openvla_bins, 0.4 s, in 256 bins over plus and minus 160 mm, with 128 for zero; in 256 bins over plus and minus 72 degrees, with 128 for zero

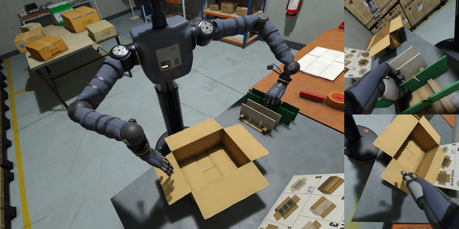R -105 225 701, -34 81 47, 89 12 44, 30, tips 56 104 75, 26 143 97, 5 153 102, -17 145 98, -40 123 85. L 569 -65 1024, 14 68 72, 77 -53 35, 3, tips 15 -37 125, 24 -56 125, 7 -53 126, -10 -40 66, -21 -39 60. Base. Camera 862, -15 -69 -71

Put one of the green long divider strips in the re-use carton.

128 128 128 128 128 128 79 128 128 128 128 128 128 128 128 128 128 128 128 128 128 128 127 125 124 128 128 128 0 128 123 126 127 130 127 127 131 126 128 128 128 128 128 127 128 128 128
